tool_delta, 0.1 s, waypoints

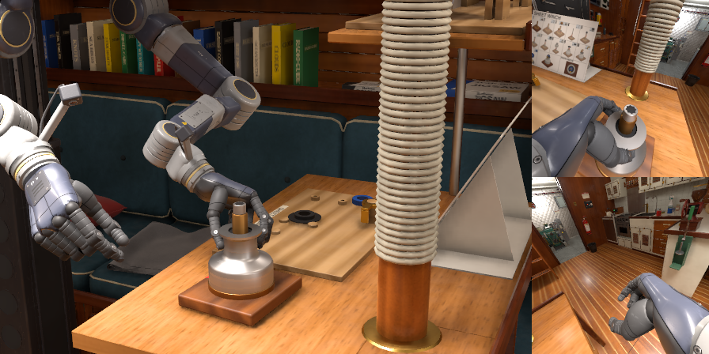R -194 357 875, 71 71 5, 6 1 -100, 20, tips 15 23 124, 15 71 125, 6 43 74, -10 41 66, -21 39 59. L -47 473 1176, 13 72 -69, -98 0 -18, 52, tips 15 -11 124, 24 -77 125, 7 -77 125, -10 -43 56, -22 -42 51. Base. Camera 1440, 0 29 96, 100 1 0

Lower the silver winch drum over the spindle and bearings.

R500501500500500499499t500500500i500500500m500500501r500500500l500500500 L500499501500500500496t500501500i500499500m500499500r500500500l501502501 B500500500
